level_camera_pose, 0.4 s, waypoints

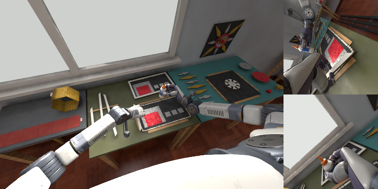R 142 581 503, -95 19 25, 25 -2 97, 29, tips 16 22 124, 21 67 125, 5 67 126, -13 68 121, -28 62 109. L -28 691 371, -8 91 40, -96 4 -28, 3, tips 18 -33 106, 19 -58 109, 7 -44 68, -10 -41 61, -22 -40 56. Base. Camera 725, 0 78 62, 100 0 0
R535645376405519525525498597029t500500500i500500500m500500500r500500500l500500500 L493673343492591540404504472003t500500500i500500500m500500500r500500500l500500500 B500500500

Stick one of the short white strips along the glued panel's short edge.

R535645376405519525525498597015t502528491i499484495m499490496r500498499 L494674343492591540404504471000t500499499i500503498m500500501
